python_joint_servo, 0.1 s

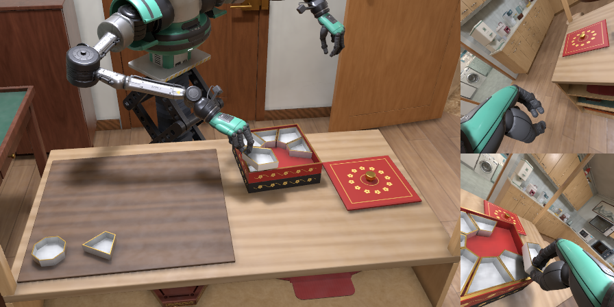R joints 78 76 -89 112 31 -31 60, 561 -286 125, 35 6 -93, 92 16 36, 0, tips 15 41 124, 23 55 125, 8 55 125, -10 43 56, -22 42 51. L joints 60 73 -45 115 63 -74 38, 508 310 220, 0 1 -100, -100 0 0, 13, tips 15 -33 124, 24 -60 125, 7 -61 125, -10 -40 66, -22 -39 60. Torso joints 280. Base. Camera 1262 -1233 965, -51 63 -59, 78 62 0
right.servo_j([1.354, 1.334, -1.560, 1.963, 0.540, -0.546, 1.042])
right.gripper.move(0.000)
right.move_thumb(0.015, 0.041, 0.124)
right.move_index(0.023, 0.055, 0.125)
right.move_middle(0.008, 0.055, 0.125)
right.move_ring(-0.010, 0.043, 0.056)
right.move_little(-0.022, 0.042, 0.051)
left.servo_j([1.049, 1.281, -0.787, 2.014, 1.102, -1.299, 0.659])
left.gripper.move(0.013)
left.move_thumb(0.015, -0.033, 0.124)
left.move_index(0.024, -0.060, 0.125)
left.move_middle(0.007, -0.061, 0.125)
left.move_ring(-0.010, -0.040, 0.066)
left.move_little(-0.022, -0.039, 0.060)
torso.move(0.280)
base.move(0.000, 0.000, 0.000)

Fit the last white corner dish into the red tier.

right.servo_j([1.393, 1.162, -1.581, 1.913, 0.468, -0.678, 1.157])
right.move_thumb(0.017, 0.060, 0.116)
right.move_index(0.021, 0.045, 0.121)
right.move_middle(0.006, 0.044, 0.119)
right.move_little(-0.021, 0.042, 0.051)
left.servo_j([1.048, 1.282, -0.787, 2.014, 1.104, -1.298, 0.658])
left.move_middle(0.006, -0.061, 0.125)
left.move_little(-0.021, -0.039, 0.060)
